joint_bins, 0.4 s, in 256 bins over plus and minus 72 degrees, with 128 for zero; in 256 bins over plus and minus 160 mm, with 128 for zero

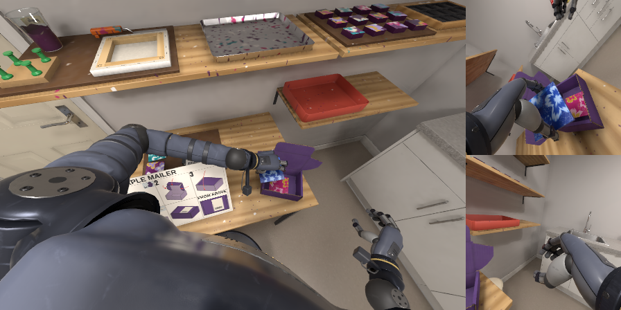R joints -50 34 5 129 -56 -28 121, 369 -340 241, 68 18 -71, 67 -55 50, 37, tips 15 21 124, 21 73 126, 4 73 125, -12 74 122, -27 75 110. L joints 48 37 -87 113 14 -37 30, 447 -9 202, 32 -13 -94, -41 87 -26, 94, tips 14 9 124, 25 -100 125, 7 -100 126, -10 -43 56, -22 -41 51. Torso joints 899. Base. Head 22 58. Camera 114 26 796, 49 20 -85, 37 -93 0

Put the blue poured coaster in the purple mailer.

128 128 128 128 128 128 128 98 128 128 128 128 128 128 128 128 128 128 128 128 128 128 128 153 95 101 82 190 143 95 211 128 128 128 128 128 128 128 128 128 128 128 128 128 128 128 128 128 128 128 128 128
